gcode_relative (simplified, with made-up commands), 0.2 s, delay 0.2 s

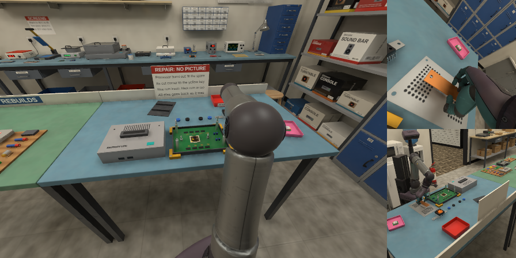R 437 -348 900, -4 3 -100, -27 -96 -1, 16, tips 17 25 107, 17 68 108, 6 44 66, -10 42 59, -21 40 53. Base. Head -24 37. Camera 21 117 1341, 73 -32 -61, -41 -91 0

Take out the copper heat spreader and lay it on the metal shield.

G91 G1 X-0.1 Y0.0 Z-4.9 A0.0 B0.0 C0.0 S1.4
